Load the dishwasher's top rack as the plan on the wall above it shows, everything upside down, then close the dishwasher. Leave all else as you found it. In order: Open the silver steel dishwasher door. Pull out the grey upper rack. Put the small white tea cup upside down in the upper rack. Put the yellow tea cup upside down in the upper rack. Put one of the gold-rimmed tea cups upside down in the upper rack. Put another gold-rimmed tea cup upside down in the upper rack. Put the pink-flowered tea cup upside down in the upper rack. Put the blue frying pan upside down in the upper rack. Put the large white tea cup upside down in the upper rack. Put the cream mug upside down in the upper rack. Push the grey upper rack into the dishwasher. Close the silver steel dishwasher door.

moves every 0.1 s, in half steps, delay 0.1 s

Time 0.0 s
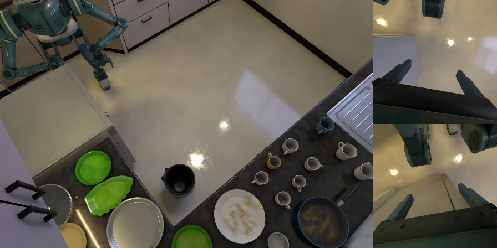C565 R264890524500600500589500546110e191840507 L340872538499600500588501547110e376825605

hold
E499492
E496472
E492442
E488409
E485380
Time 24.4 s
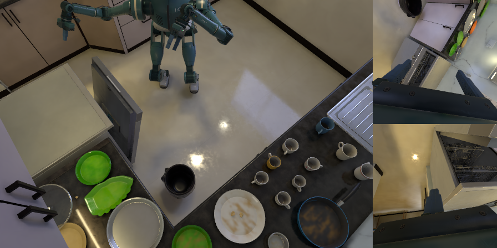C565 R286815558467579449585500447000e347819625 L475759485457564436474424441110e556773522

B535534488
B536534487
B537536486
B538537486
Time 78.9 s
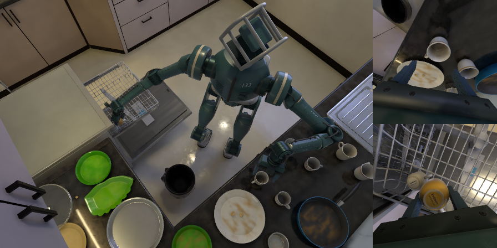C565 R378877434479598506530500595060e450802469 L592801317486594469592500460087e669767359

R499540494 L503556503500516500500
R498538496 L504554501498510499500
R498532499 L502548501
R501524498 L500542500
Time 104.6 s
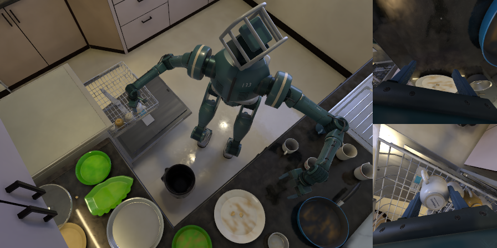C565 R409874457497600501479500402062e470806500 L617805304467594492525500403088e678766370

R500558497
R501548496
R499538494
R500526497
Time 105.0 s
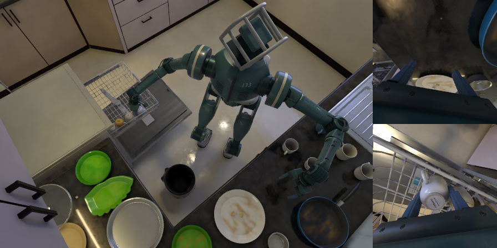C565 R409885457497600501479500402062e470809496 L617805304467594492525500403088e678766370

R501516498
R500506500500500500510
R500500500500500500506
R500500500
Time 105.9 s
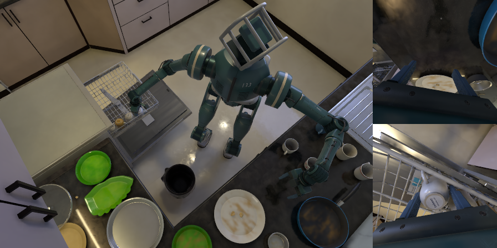C565 R409889457497600501479500402068e470810495 L617805304467594492525500403088e678766370

R503452497
R504434495
R502420488
R501418483
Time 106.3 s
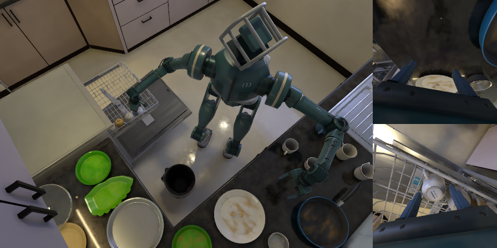C565 R409879456497600501479500402068e470807498 L617805304467594492525500403088e678766370

R501432483
R501452486
R501476493
hold
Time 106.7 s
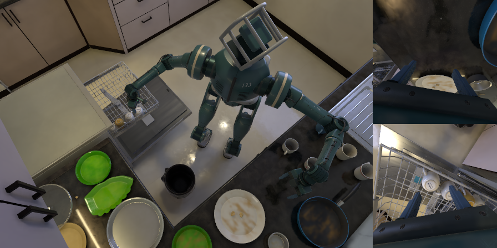C565 R409865453496600501479500402068e468804500 L617805304467594492525500403088e678766370

hold
hold
R500496500e497492503 L500496500e502488501
R500482500e497478503 L500482500e502474501
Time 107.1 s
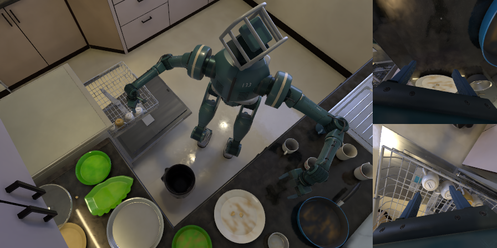C565 R409864453497600501479500402068e468804500 L617805304467594492525500403088e678766370

R500466500e499464502 L500466500e502462501
R500458500e500458500 L500460500e500458500
R500462500e501460498 L500462500e500460500
R500476500e501472498 L500474500e500472500
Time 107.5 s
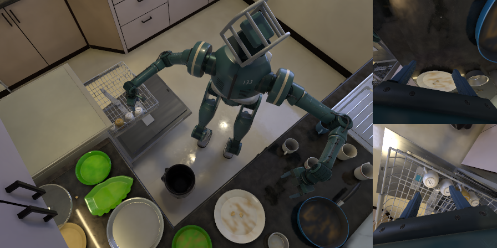C565 R409856453497600501479500402068e468795501 L617797304467594492525500403088e678757370

R500490500
hold
hold
hold
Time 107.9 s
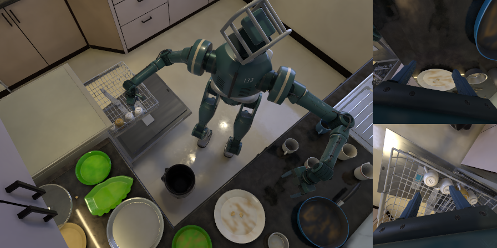C565 R409855453497600501479500402068e468794501 L617796304467594492525500403088e678755370

hold
B494503505
B481509515
R502498501 B467515527
L505498504 B456520536
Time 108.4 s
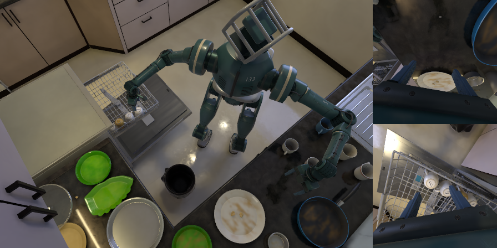C565 R413855452497600501482501402068e469794501 L625796309468594491527500404088e682755374

B451523540
B452522539
B459519533
B472513522
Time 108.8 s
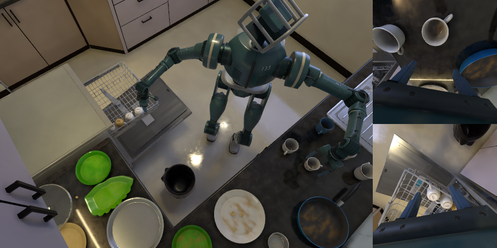C565 R430854449496600500493500400068e480794504 L657796332468594487538500408088e705755402

B488506510
hold
hold
hold
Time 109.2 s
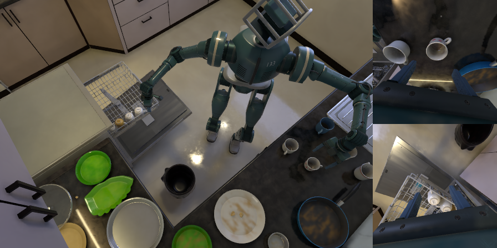C565 R434855449497600500496500400068e484794506 L664796338469594486541500409088e714755413

hold
hold
hold
L499512499500496500500
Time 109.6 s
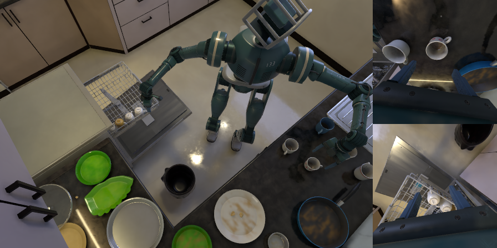C565 R434855449497600500496500400068e484794506 L664796337469594486541500409088e713755412

L499528499500490500500
L495550497500484500500
L493564495500482500500
L495568497500484500500
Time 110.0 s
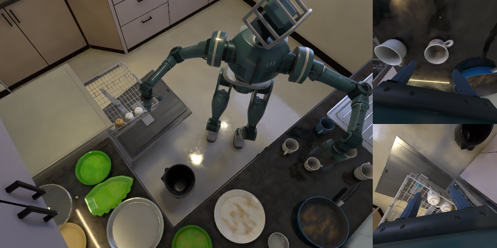C565 R434855449497600500496500400068e484794506 L663805337470594483550500413088e713757413

L499564499499488499500
L500556500
L500548500
L500536500
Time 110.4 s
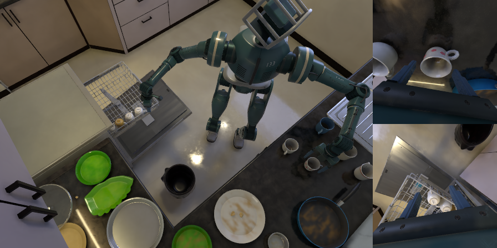C565 R434855449497600500496500400068e484794506 L663816337472594481554500416088e713759414

L500524500
hold
L500502500
L500500500500500500460
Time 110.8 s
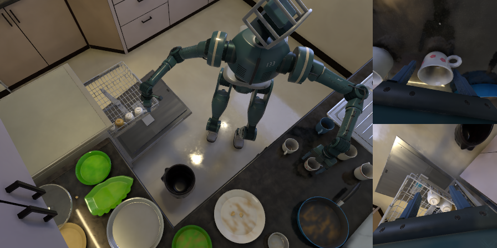C565 R434855449497600500496500400068e484794506 L663820337472594481554500416088e712761414

L500500500500500500460
L500500500500500500460
L500500500500500500460
L500500500500500500460
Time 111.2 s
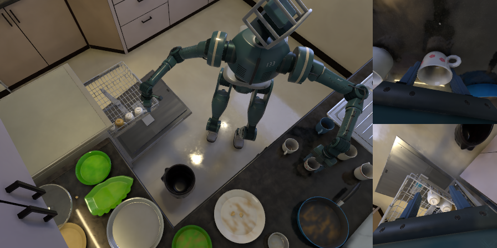C565 R434855449497600500496500400068e484794506 L663820336472594481554500416067e712761414

L500500500500500500490
L500500500500500500490
L500500500500500500490
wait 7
L499500499
hold
hold
hold
R512492489493496498522 L500486500
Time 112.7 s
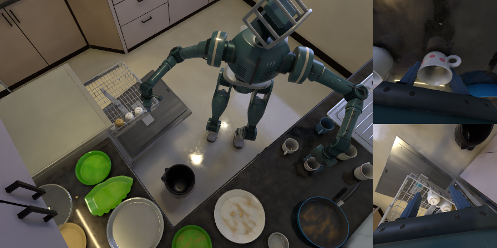C565 R434855449497600500496500400068e484794506 L663820336472594481554500416067e712762413

R527482473483490496500 L500468500
R548468452471482491500 L500442500
R566456436460476488500 L500422500501500501500
R577446427451472487500 L497410500501498501500
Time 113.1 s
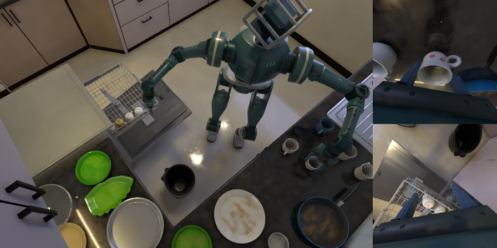C565 R442850441502599485505485401090e488796509 L663812336472594481554500416067e713758413

R583442421448468487500 L489410502503498503500
R584438420448468487500 L464426508508494509500
R587436420450468486500 L436444512515488514500
R587436423449468484500 L405464520521482521500
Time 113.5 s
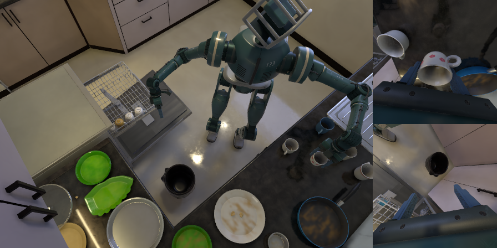C565 R459837425518586453523449417090e496802509 L658795338468594484557506418067e711759409

R587436423449468484500 L384476525525480526500
R585436424449470484500 L375484528527478527500
R585434427447470485500 L372484528528476529500
R587432429447468485500 L372484528528476529500e457532461
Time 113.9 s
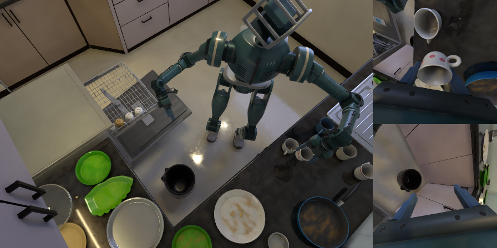C565 R475826411537565433531424443090e500806505 L637790342456590494565527429067e704766402

R585432430447468485500 L372482528528476529500e454534463
R586434432450468486500 L374480526527476530500
R585434433450468486500 L375482525527476530500
R585432436447468485500 L374482526528478529500
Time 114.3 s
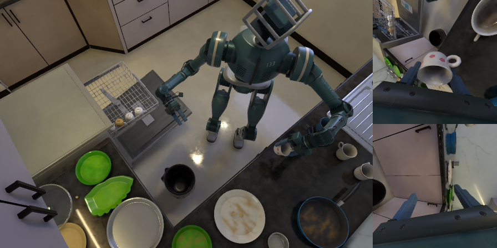C565 R494812395559532426531406484090e505813494 L610786348439579502567553449067e694774393

R583432437449470484500 L374482526528478529500
R583434440450470486500 L374480523528476529500
R583434440448468487500 L377480524528476529500
R580434443448470487500 L375480525527476530500
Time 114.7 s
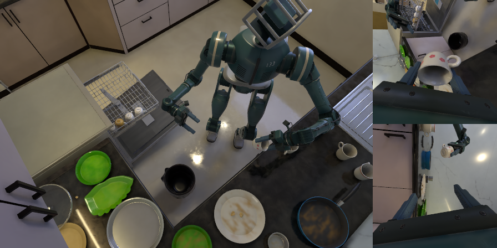C565 R512798382577498436519405526090e510818476 L583782354424564506561575473067e681782388

R576438447453472486500 L377482524525476528500
R564452457461476489500 L383480521525476526500
R546464467472482493500 L393482518524478524500
R524480482483490496500 L417488515519484521500
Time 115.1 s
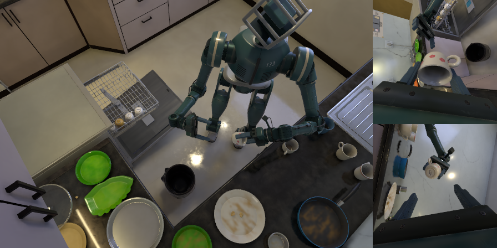C565 R528785370587472459502419559090e516818456 L558778359412547503547588499067e665790385

R510492494 L447492510512490513500
L474496504505494506500
hold
hold
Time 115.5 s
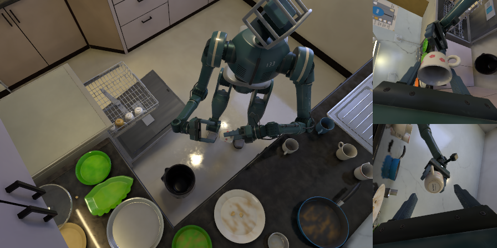C565 R531782368588467465498424565090e517817451 L545775361407538500537592512067e655794386

hold
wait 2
R497500500
hold
hold
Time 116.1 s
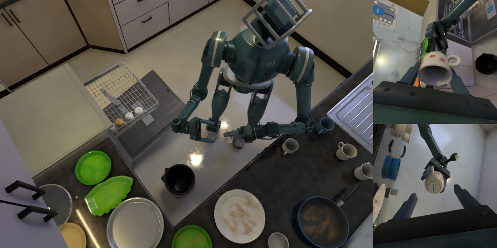C565 R531782368588467465498424565090e517817451 L545775361407538499537592512067e655794386

hold
R510496494
R523492487
R537486481
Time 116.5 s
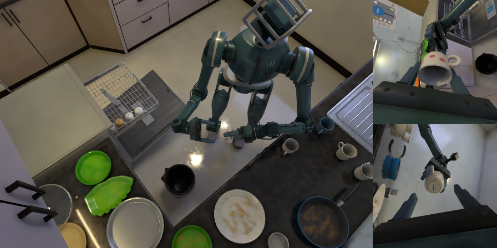C565 R532782367588467465498424565090e517817451 L545775361407538499537592512067e655794386

R545482476
R550480478
R547482480
R536486487e523498487
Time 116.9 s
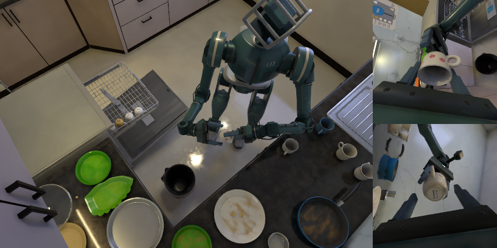C565 R543778361588467465498424565090e522817447 L545775361407538499537592512067e655794386

R523492490
R512496495
hold
hold
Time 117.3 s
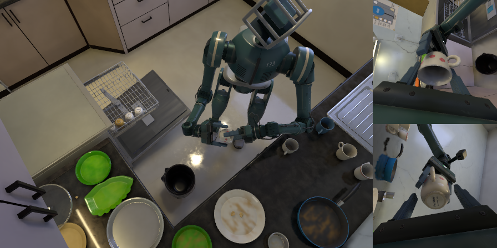C565 R546777360588467465498424565090e525816446 L545775361407538499537592512067e655794386

R500500500500500500460
R500500500500500500460
R500500500500500500460
R500500500500500500460
R500500500500500500460
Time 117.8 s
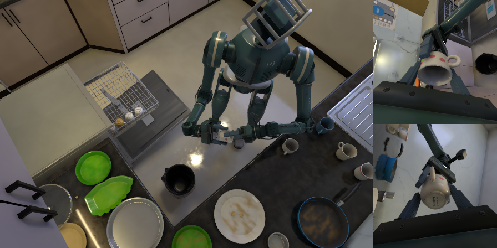C565 R546777360588467465498424565068e525816446 L545776361407538499537592512067e655794386

R500502500500500500490
R500502500500500500490
R500500500501500499490
hold
hold
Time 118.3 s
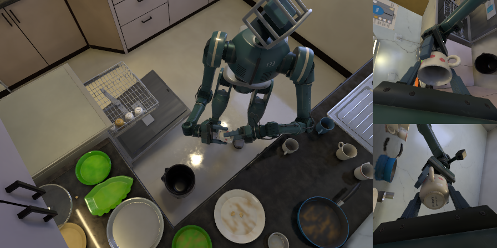C565 R546776360588467465497424565065e525816446 L545776361408538499538592512067e655794386

R500502500500500500500
hold
hold
L501498501500500503523
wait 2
R500498500
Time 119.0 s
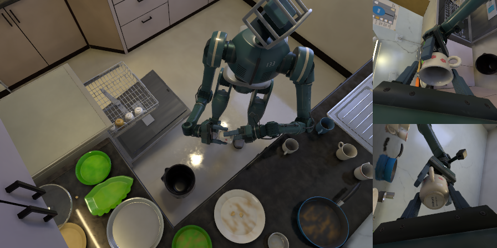C565 R546777360588467465498424565065e525816446 L545775361407537499537592512082e655795386

hold
hold
L506500498
L517496493
L536490487
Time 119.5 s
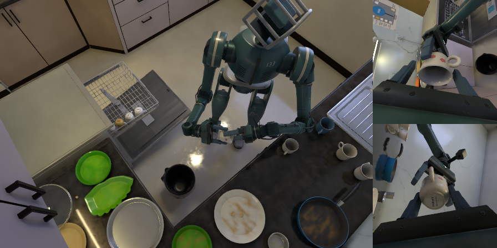C565 R546777360588467465497424565065e525816446 L545775361407537499536592512090e656795386

R500500500 L557484479499502499500
R491512505503502503500 L569486469493504495460
R478528511507504507500 L571496456484508490460
R462550520510508515500 L567512446473516484460
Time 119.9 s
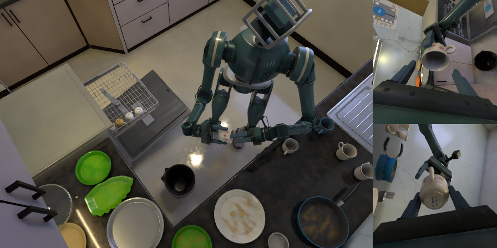C565 R546778360588468464498423564065e524817446 L556773357408538499538592509085e663792386

R443572529516512521500 L565526437463522476464
R433588536518514524500 L565536432456524472500
R427594538520514525500 L565540429452526470500
R427592538521514527500 L568538429454528472500
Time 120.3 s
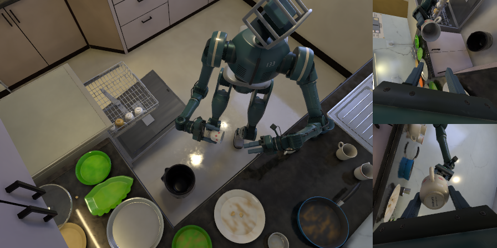C565 R535792366588484455514418555065e517818457 L570777344414552500551584480049e670785384

R425592542521514527500 L572536431455530470500
R425590548520514528500 L578534434457530469500
R424586553520512528500 L582532436460532466500
R424582559520510528500 L588528436461534465500
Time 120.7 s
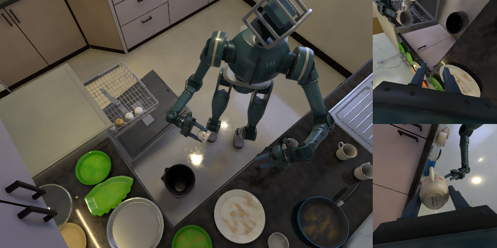C565 R519811376583509445536416540065e509818470 L585785329427568497558560444040e673778381

R422578563520510528500 L588526436462534467500
R424576568521508527500e475484554 L592526438462534467500
R422576569521508527500 L597524441465536464500
R422574569521508530500 L601520442468538464500
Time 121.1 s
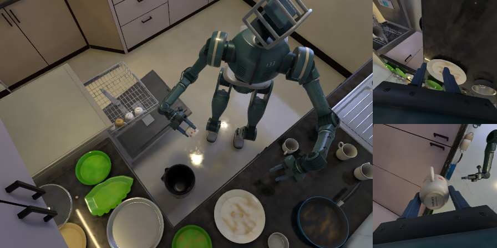C565 R502828390575534443555420525065e502815483 L603791315444582492551527418040e675771378

R423570570521508530500 L604518445471540464500
R420564576521506527500 L611516447473540463500
R420558582521504527500 L612514449473542463500
R420552584522504528500 L612512454475542463500
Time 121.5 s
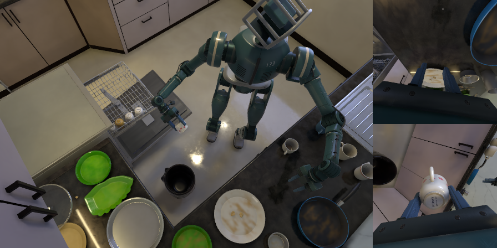C565 R485843405563556446571431510065e497810493 L626795303464592486527496404040e677765377

R420550587522504528500 L617510458478542463500
R420548587522502528500 L621506462481544463500
R418546589522502528500 L622506466484544464500e518472503
R417542590522502528500 L612502470485540468500
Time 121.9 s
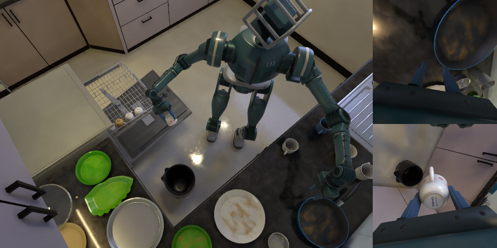C565 R468853424548576456584446499065e493803502 L650798294483596479493477403040e679760377

R418538591522502528500 L591502476487532474500
R416532593524500530500 L560502484491522481500
R415524594525498528500 L530500489495512488500
R413516595525498528500 L510500496
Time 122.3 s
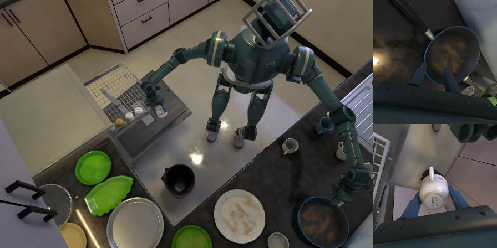C565 R450861443530590469593466491065e489797508 L669799289495596473465473410040e682756378

R415514597525498528500 L501500499
R418514594524498527500
R423518585523498525500
R441524560519498521500
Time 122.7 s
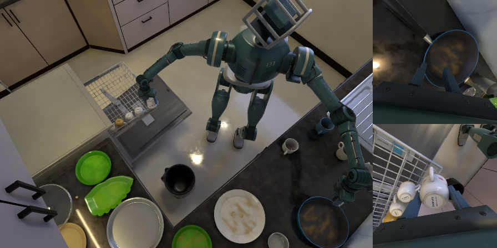C565 R432864464512598487598487488065e485791512 L671798288497596472463473411040e682756378

R466532530513500515500
R487534503508500509500
R501530489
R505520488
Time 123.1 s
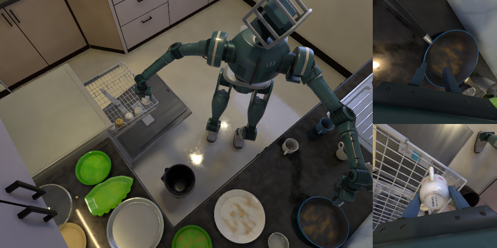C565 R424870472500600497599499489065e483790511 L671798288497596472463473411040e682756378

hold
hold
R501498499
hold
R501502499 L500506503
